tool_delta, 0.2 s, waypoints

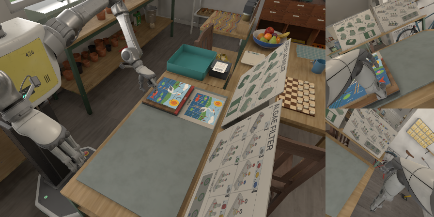R -271 492 322, 0 100 0, 89 0 -46, 104, tips 9 -10 133, 25 112 135, 7 113 135, -11 113 131. L -70 750 888, 12 92 -36, -85 29 44, 35, tips 14 -15 126, 16 -86 127, 7 -47 76, -11 -45 66. Base. Camera 835, 1 70 71, 100 -1 0

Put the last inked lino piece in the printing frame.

R500500500500500500500 L510504485500500500501t500501501i500500500m500500504r500501504 B500500500
